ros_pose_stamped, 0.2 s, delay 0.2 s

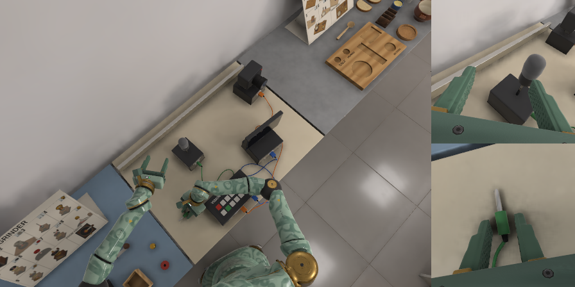R 484 55 856, -16 55 -82, 96 26 -1, 29. L 691 46 1119, 72 -54 -43, -60 -80 0, 66. Base. Camera 305 -64 2129, 31 -12 -94, -46 -89 -4
right_pose: {position: {x: 0.4842, y: 0.0549, z: 0.8560}, orientation: {x: -0.580, y: -0.757, z: -0.178, w: 0.242}}
right_gripper: {position: 0.0285}
left_pose: {position: {x: 0.6910, y: 0.0463, z: 1.1188}, orientation: {x: 0.803, y: -0.267, z: 0.506, w: 0.166}}
left_gripper: {position: 0.0659}
base: {forward: 0.0000, left: 0.0000, turn_left: 0.000}

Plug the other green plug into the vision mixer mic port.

right_pose: {position: {x: 0.4835, y: 0.0561, z: 0.8531}, orientation: {x: -0.582, y: -0.756, z: -0.175, w: 0.243}}
right_gripper: {position: 0.0003}
left_pose: {position: {x: 0.6909, y: 0.0463, z: 1.1189}, orientation: {x: 0.803, y: -0.267, z: 0.506, w: 0.166}}
